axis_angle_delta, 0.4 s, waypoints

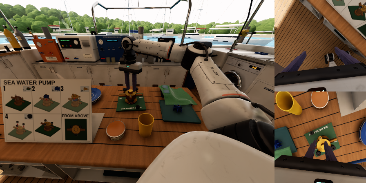R 511 -402 142, -1 0 -100, 96 28 -1, 35. L 469 260 160, 0 0 -100, 0 -100 0, 128. Base. Head -46 33. Camera 132 -64 446, 58 -61 -54, -72 -69 0

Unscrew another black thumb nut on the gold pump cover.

right position: 5.4 -0.4 -0.1; rotation: -0.01 -0.01 -1.00 49.3
left position: 0.1 0.0 0.0; rotation: -0.82 0.56 0.15 0.1
base: 0.0 0.0 0.0
